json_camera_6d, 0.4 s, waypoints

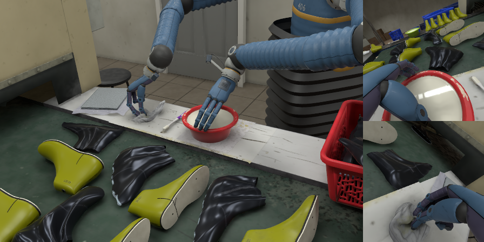R -157 -32 1468, 8 94 32, -98 1 22, 6, tips 14 29 144, 24 51 143, 7 50 142, -9 32 70. L 81 -14 1296, -33 77 54, 34 -44 83, 116, tips 15 50 122, 23 -135 125, 6 -135 125, -11 -136 120. Camera 1452, -7 -87 -49
{"right": {"position": [-0.157, -0.032, 1.468], "rotation": [-0.203, 0.328, -0.923, -0.976, 0.014, 0.219], "gripper": 0.006, "thumb": [0.014, 0.029, 0.144], "index": [0.024, 0.051, 0.143], "middle": [0.007, 0.050, 0.142], "ring": [-0.009, 0.032, 0.070]}, "left": {"position": [0.081, -0.014, 1.296], "rotation": [-0.882, -0.456, 0.117, 0.337, -0.438, 0.833], "gripper": 0.116, "thumb": [0.015, 0.050, 0.122], "index": [0.023, -0.135, 0.125], "middle": [0.006, -0.135, 0.125], "ring": [-0.011, -0.136, 0.120]}}

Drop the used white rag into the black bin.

{"right": {"position": [-0.161, -0.043, 1.492], "rotation": [-0.202, 0.329, -0.922, -0.976, 0.015, 0.219], "gripper": 0.000, "thumb": [0.016, 0.029, 0.144], "index": [0.023, 0.046, 0.142], "middle": [0.007, 0.043, 0.142], "ring": [-0.009, 0.032, 0.070]}, "left": {"position": [0.082, -0.009, 1.298], "rotation": [-0.882, -0.457, 0.118, 0.336, -0.434, 0.836], "gripper": 0.116, "thumb": [0.013, 0.046, 0.125], "index": [0.023, -0.135, 0.125], "middle": [0.006, -0.135, 0.125], "ring": [-0.013, -0.132, 0.122]}}
